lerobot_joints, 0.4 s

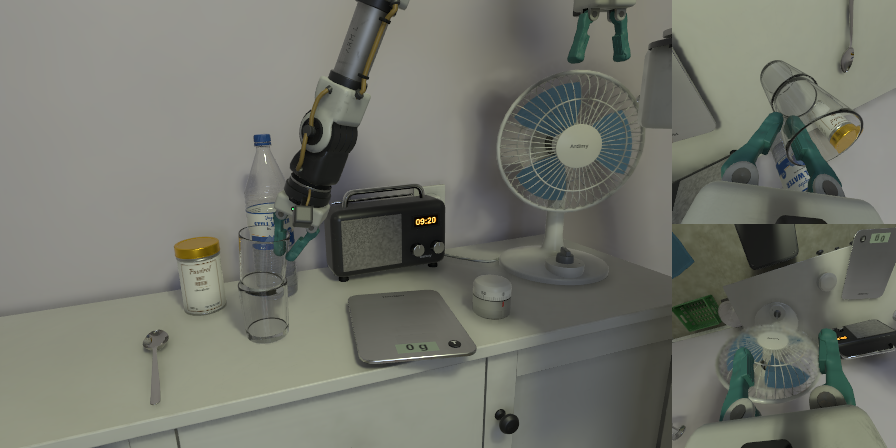R joints -29 10 11 116 -3 54 41, 337 48 415, 0 0 -100, 0 100 0, 72. L joints 41 64 -6 91 -9 1 -63, 403 548 148, 24 34 -91, 45 79 41, 3. Torso joints 856. Camera -238 640 360, 93 -25 -26, -28 -96 -5
{"right_j1.pos": -28.7, "right_j2.pos": 10.4, "right_j3.pos": 11.2, "right_j4.pos": 115.9, "right_j5.pos": -2.5, "right_j6.pos": 53.9, "right_j7.pos": 41.2, "right_grip.pos": 100, "left_j1.pos": 41.0, "left_j2.pos": 64.1, "left_j3.pos": -5.6, "left_j4.pos": 90.9, "left_j5.pos": -9.2, "left_j6.pos": 1.1, "left_j7.pos": -63.1, "left_grip.pos": 5, "t1.pos": 856.4}

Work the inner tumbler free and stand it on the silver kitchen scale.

{"right_j1.pos": -28.7, "right_j2.pos": 10.4, "right_j3.pos": 11.3, "right_j4.pos": 116.0, "right_j5.pos": -2.6, "right_j6.pos": 53.9, "right_j7.pos": 41.3, "right_grip.pos": 100, "left_j1.pos": 37.6, "left_j2.pos": 64.3, "left_j3.pos": -8.3, "left_j4.pos": 90.0, "left_j5.pos": -8.2, "left_j6.pos": 2.9, "left_j7.pos": -61.9, "left_grip.pos": 0, "t1.pos": 856.5}
